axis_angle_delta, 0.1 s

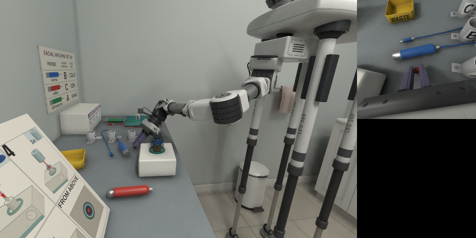R 804 -64 28, 63 22 -74, 33 -95 0, 15. Base. Camera 791 715 367, -22 -94 -26, -98 21 5

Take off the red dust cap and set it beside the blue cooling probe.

position: 0.0 0.0 -0.4; gripper: 0.0
base: 0.0 0.0 0.0
